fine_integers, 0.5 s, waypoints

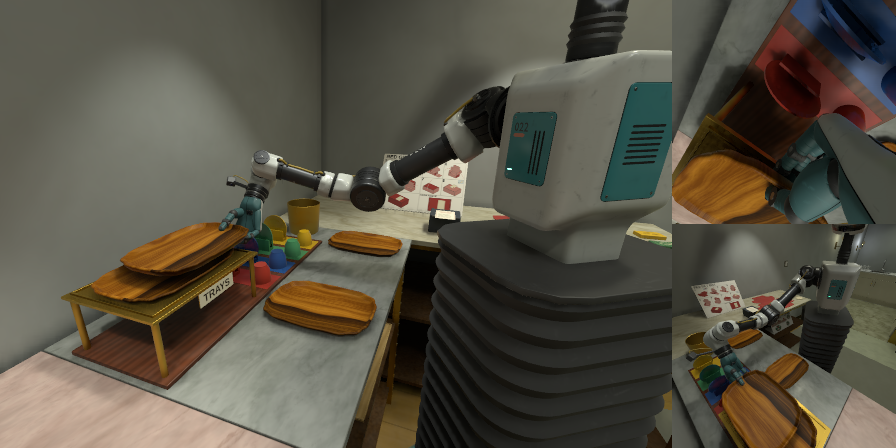R 628 -359 150, 49 86 -12, -4 -12 -99, 1, tips 16 25 123, 20 41 122, 5 41 122, -12 48 119, -27 49 109. Base. Camera 493 438 445, -19 -93 -32, -98 19 2
62829,-35869,14980,-16597,4212,-4070,95,1595,2497,12340,2023,4086,12204,476,4098,12156,-1218,4764,11949,-2750,4876,10921,0,0,0

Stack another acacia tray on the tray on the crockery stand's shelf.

62824,-35844,13855,-16593,4199,-4141,0,1702,4636,11805,1736,2135,10929,572,3027,11371,-1220,4770,11948,-2745,4847,10917,3,-1,2
